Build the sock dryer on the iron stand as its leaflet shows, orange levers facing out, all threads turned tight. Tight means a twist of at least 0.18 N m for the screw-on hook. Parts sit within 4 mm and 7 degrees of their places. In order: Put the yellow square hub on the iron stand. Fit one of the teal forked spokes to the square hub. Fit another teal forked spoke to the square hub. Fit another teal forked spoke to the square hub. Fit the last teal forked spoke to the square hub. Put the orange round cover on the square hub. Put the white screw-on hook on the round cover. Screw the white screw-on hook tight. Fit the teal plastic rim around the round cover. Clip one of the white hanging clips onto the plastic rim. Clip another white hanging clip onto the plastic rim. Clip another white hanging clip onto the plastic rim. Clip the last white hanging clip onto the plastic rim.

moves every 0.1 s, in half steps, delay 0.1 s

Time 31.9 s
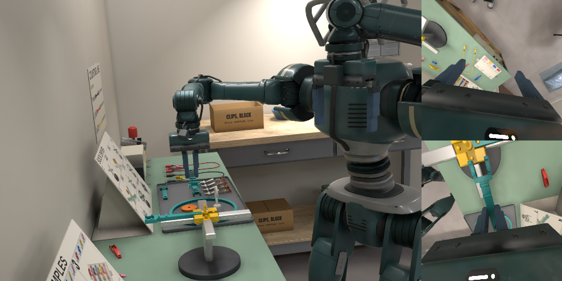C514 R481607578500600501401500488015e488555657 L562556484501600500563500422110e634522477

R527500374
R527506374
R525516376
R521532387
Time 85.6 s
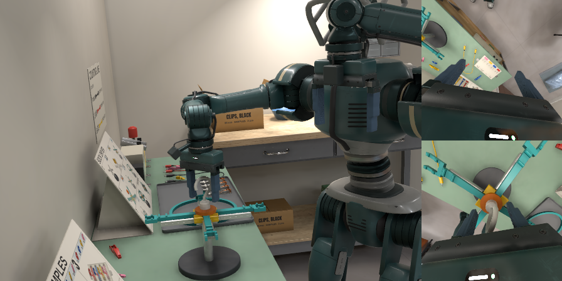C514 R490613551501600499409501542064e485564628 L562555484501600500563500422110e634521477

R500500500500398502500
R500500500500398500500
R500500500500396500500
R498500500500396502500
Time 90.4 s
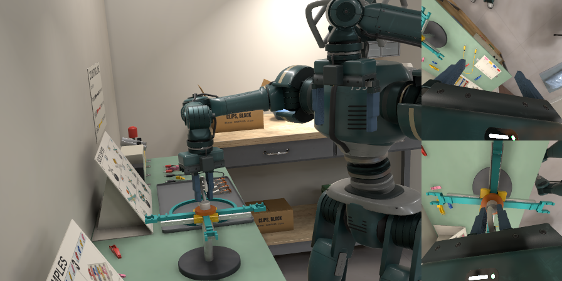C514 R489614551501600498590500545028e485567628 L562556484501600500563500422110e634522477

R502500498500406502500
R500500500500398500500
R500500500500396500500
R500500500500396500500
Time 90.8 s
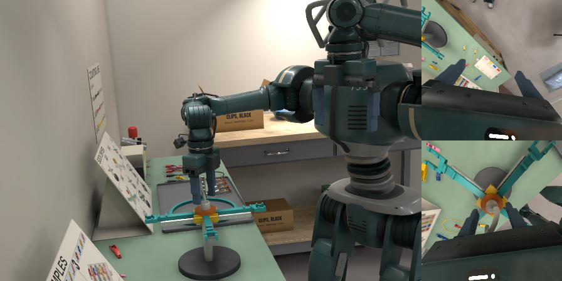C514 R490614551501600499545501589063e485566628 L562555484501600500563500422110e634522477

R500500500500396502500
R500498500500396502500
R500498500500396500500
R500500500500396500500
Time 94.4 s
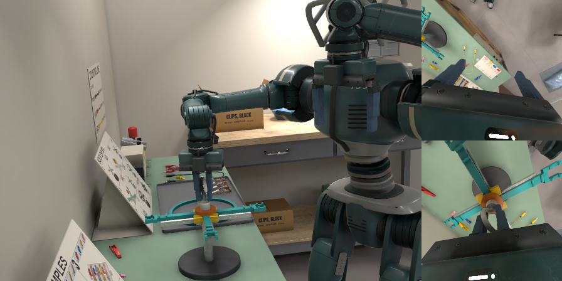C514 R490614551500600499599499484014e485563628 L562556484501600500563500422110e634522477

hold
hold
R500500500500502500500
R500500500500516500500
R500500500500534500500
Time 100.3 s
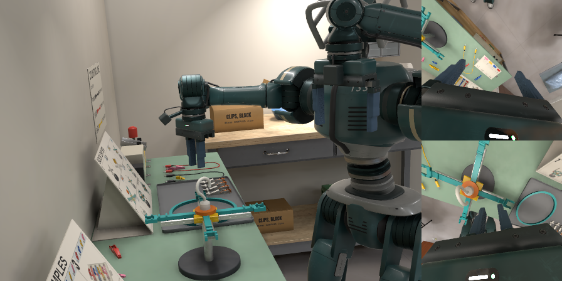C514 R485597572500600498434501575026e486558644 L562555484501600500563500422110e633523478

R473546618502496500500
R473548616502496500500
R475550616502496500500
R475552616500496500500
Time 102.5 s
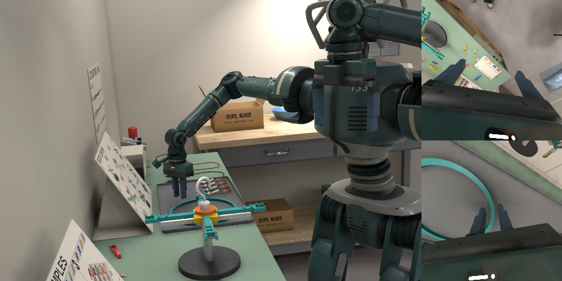C514 R462652663499600499427500568026e519558698 L562556484501600500563500422110e633523478

hold
hold
hold
R500500498
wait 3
R498510500502498500500e487494491 Le504492496
R496520500504498498500
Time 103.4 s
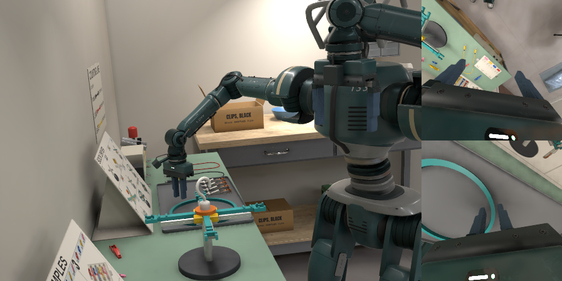C514 R462652663499600499427500568026e518558698 L562556484501600500563500422110e633523478

R496524500
R500522500
R500516500
R502512500
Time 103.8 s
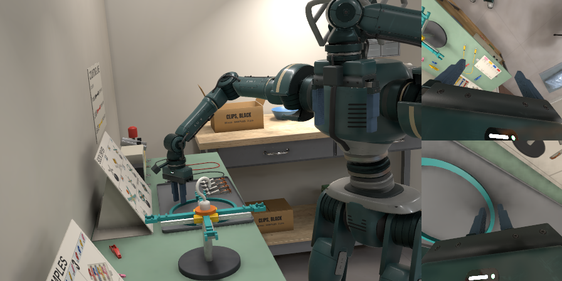C514 R462657663500600500426500567026e515558696 L562556484501600500563500422110e634522477

R500508500
hold
hold
hold
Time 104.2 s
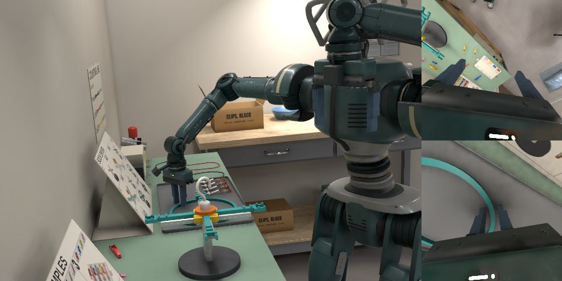C514 R462659663500600500426500567026e514559695 L562556484501600500563500422110e634522477

hold
R500500500500500500474
hold
hold
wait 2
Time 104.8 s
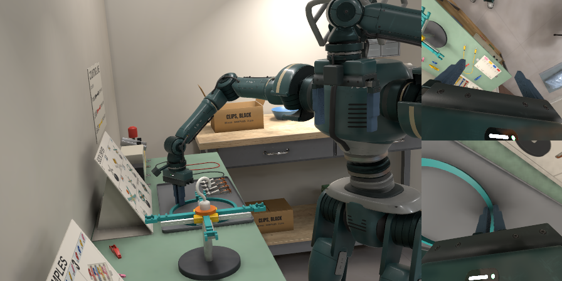C514 R462659663500600500426500567009e514559695 L562556484501600500563500422110e634522477

hold
R500496500
R500480500
R500458500
R502430500
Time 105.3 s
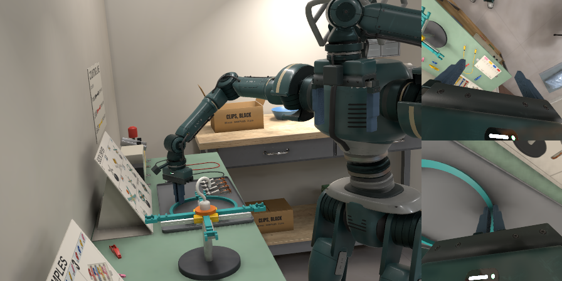C514 R462656663500600501426500567008e515558696 L562556484501600500563500422110e634522477

R502406500
R502386496
R502378494
R503374486
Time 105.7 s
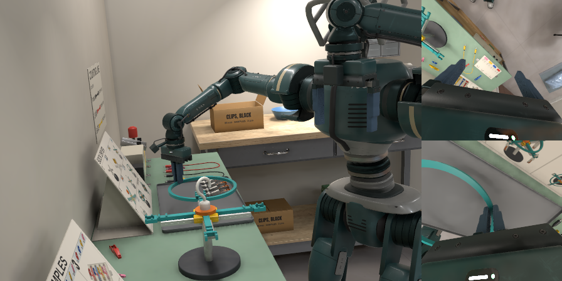C514 R462634663500600500426500567008e522553700 L562556484501600500563500422110e634522477

R503376476e512502507
R503382456e492512496
R504392436
R507412411
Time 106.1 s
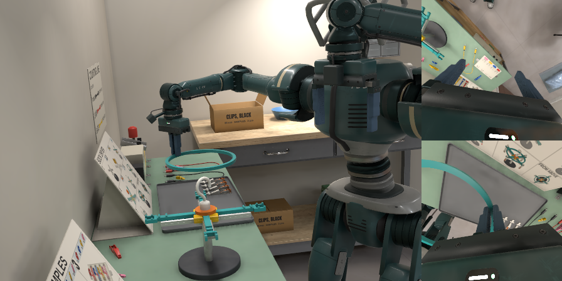C514 R463605654500600500426500567008e523554701 L562555484501600500563500422110e634522477

R508432393
R507450381
R507464375498500500500
R507476373
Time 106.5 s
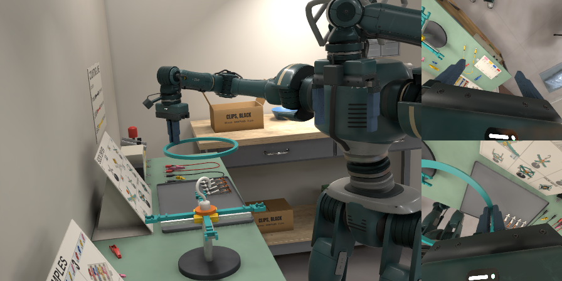C514 R465593629500600500426500567008e507558689 L562556484501600500563500422110e634522477

R509484371
R508492369e432508406
R508500369498500498500
R509506371e452496403
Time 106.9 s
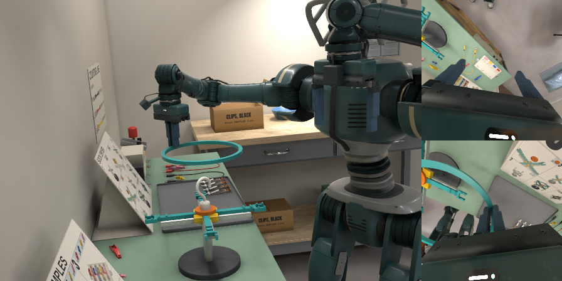C514 R467591601501600500426500567008e493560668 L562556484501600500563500422110e634522477

R509518373e462488404 Le502500500
R507536379e471490410
R506558391
R504584426
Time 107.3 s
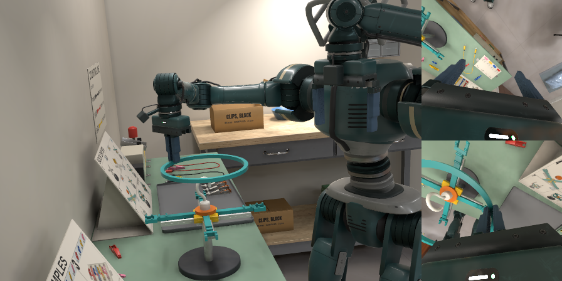C514 R469596578501600501426500567008e487559652 L562556484501600500563500422110e634522477

R502602462
R499590488
R500562498
R500532500498500500500
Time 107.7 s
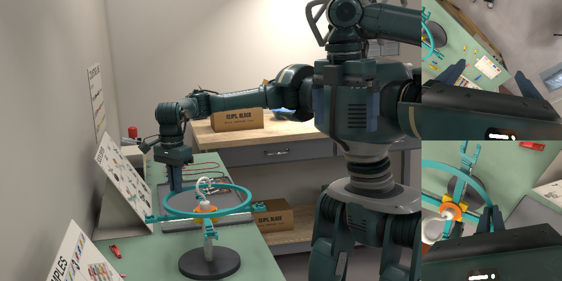C514 R469615570501600500426501567008e486566644 L562555484501600500563500422110e634522477

hold
R500500502
hold
hold
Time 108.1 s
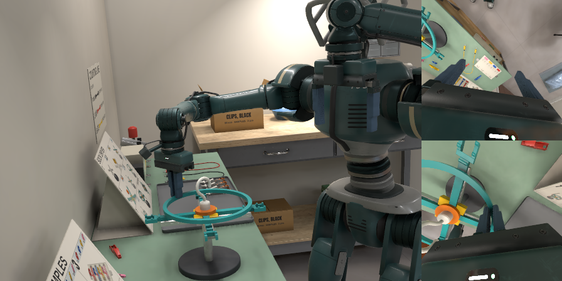C514 R470617570501600499426501567008e486567645 L562556484501600500563500422110e634522477

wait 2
R496510494
R491518490498500498500
R494520492
R496516498
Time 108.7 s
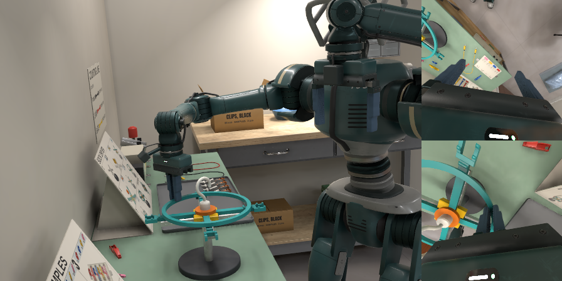C514 R468620569502600499426502567008e486568644 L562556484501600500563500422110e634522477

R500510500
hold
hold
R498500500
R498500500500500500500
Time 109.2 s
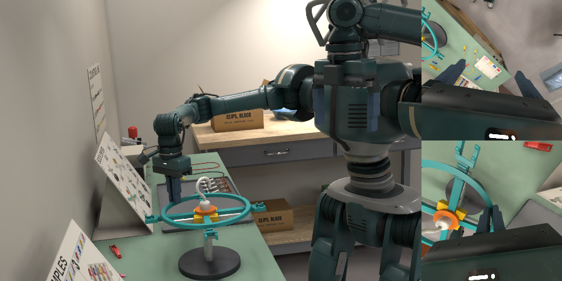C514 R468621569502600498426502567008e486569644 L562556484500600500563500422110e634522477

hold
hold
R500502500500500500515
hold
hold
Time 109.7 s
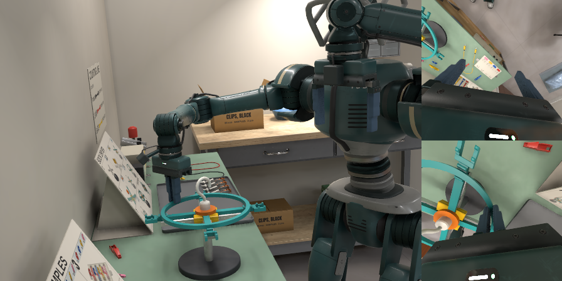C514 R468621569502600498426502567013e486569644 L562556484501600500563500422110e634522477

hold
R500498500
R502484500
R502466504500500500504
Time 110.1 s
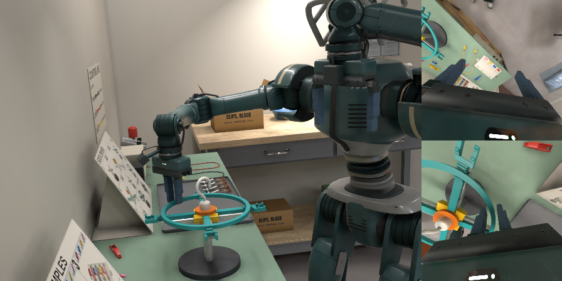C514 R468621569502600498426502567023e486568644 L562556484501600500563500422110e634522477

R504460538504506498500
R509466582508514494500
R512478611509518489500
R515490627511520489500
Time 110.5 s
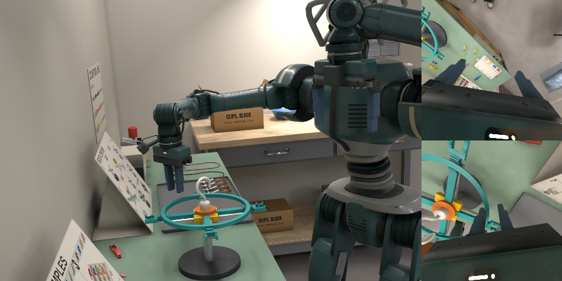C514 R469613580505600502431502572027e488565655 L562556484501600500563500422110e634522477

R518500631511520487500
R518506631511518487500
R518508633511518487500
R516510633509518487500
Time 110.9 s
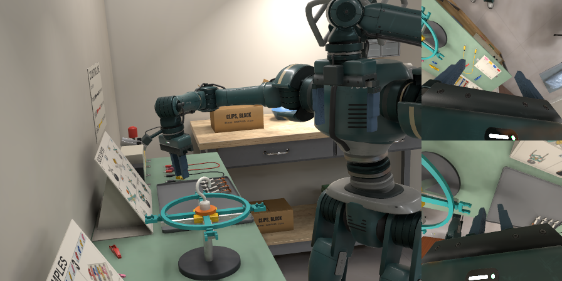C514 R472613605512599507440502580027e494564671 L562556484501600500563500422110e634522477

R516512631509518487500
R518516629509518487500
R517518627507518488500
R517520627507518488500
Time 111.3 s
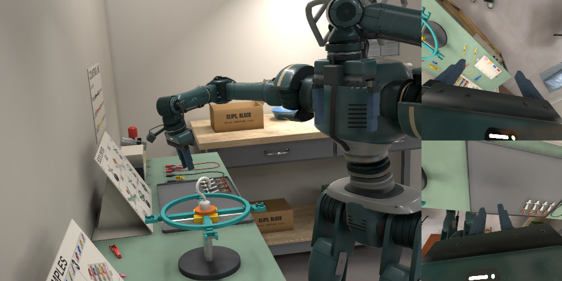C514 R475616633523597511452501588027e507560689 L562556484501600500563500422110e634522477

R515524627507518486500
R515528625505518486500
R515534621505518488500e542488528
R515540619505516488500
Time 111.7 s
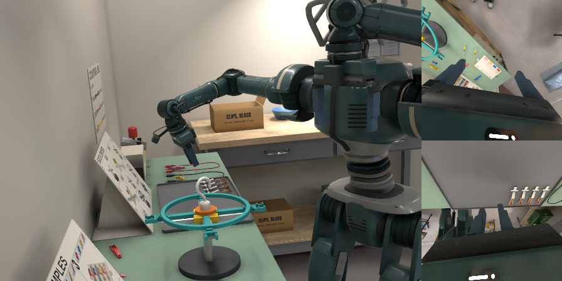C514 R478621661534593511465501594027e520555699 L562556484501600500563500422110e634522477

R515550615505516488500
R514558611505518486500
R512572595503516488500
R508584576503514490500
